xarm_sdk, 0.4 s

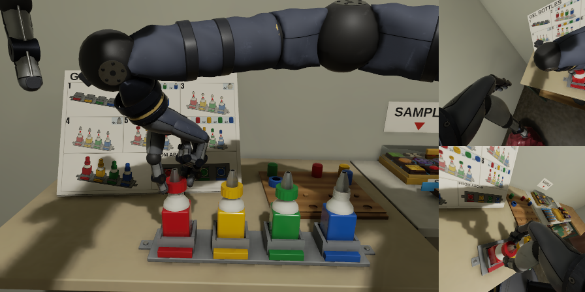R 585 -14 126, 0 0 -100, -6 -100 0, 33, tips 14 22 124, 23 70 125, 6 69 126, -10 43 56, -22 42 51. L 523 227 323, 0 0 -100, -100 0 0, 96, tips 15 12 123, 21 -106 124, 4 -106 125, -13 -107 122, -28 -104 102. Base. Camera 201 323 351, 62 -72 -31, -75 -66 2
right.set_servo_cartesian([584.9, -14.4, 125.7, 179.9, -0.1, -3.6])
right.set_gripper_position(291)
right.move_thumb(14.3, 21.9, 124.4)
right.move_index(23.5, 70.3, 125.3)
right.move_middle(6.1, 69.1, 125.5)
right.move_ring(-10.0, 43.3, 55.6)
right.move_little(-21.9, 41.7, 51.0)
left.set_servo_cartesian([522.9, 226.9, 322.9, 180.0, 0.0, -90.0])
left.set_gripper_position(850)
left.move_thumb(15.1, 12.0, 123.1)
left.move_index(21.1, -105.7, 124.2)
left.move_middle(4.0, -106.2, 125.3)
left.move_ring(-12.5, -106.9, 121.5)
left.move_little(-28.1, -104.4, 102.2)
base.move(0.0, 0.0, 0.0)

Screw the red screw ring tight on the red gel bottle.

right.set_servo_cartesian([585.6, -14.9, 126.0, 179.9, 0.0, 36.0])
right.set_gripper_position(378)
right.move_thumb(15.2, 18.1, 124.5)
right.move_index(23.5, 75.3, 125.3)
right.move_middle(6.1, 75.7, 125.5)
right.move_ring(-10.0, 40.7, 61.4)
right.move_little(-21.5, 39.9, 55.8)
left.set_servo_cartesian([523.0, 226.6, 323.0, 180.0, 0.0, -90.0])
